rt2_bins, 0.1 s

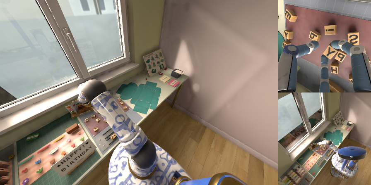R 538 -54 829, -13 -41 -90, 31 85 -43, 34, tips 0 -23 147, 22 13 147, -22 13 147. Base. Head -46 44. Camera -3 92 1537, 50 -52 -69, -72 -69 0

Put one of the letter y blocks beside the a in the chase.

0 114 136 128 128 128 85 202 128 128 128 128 128 128 128 127 128 128 128 128 128 128
